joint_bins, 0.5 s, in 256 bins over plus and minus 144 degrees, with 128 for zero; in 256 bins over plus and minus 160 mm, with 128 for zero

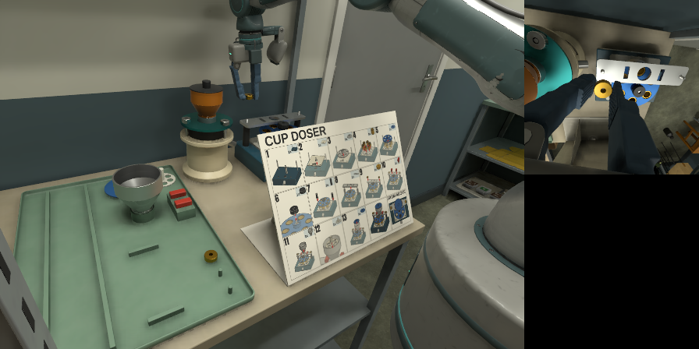R joints -8 59 46 -6 78 -160, 760 76 232, -3 -11 -99, -18 -98 12, 27. Torso joints 255. Base. Camera -3 557 483, 70 -50 -50, -54 -84 8

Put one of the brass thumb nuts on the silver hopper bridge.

128 131 129 128 125 132 1 128 128 128 128
